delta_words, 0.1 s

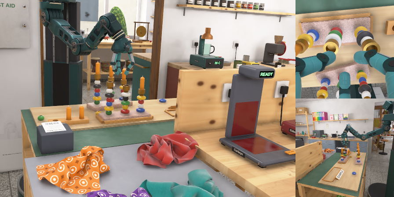R -111 273 1509, 0 100 0, -99 0 15, 33, tips 0 -25 153, 22 12 152, -21 12 153. Base. Camera 525, 2 26 97, 100 -6 0

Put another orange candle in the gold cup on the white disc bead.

R left 50 down 10 near 24 cw 4 open 1t500500500i500500500m500500500 B500500500
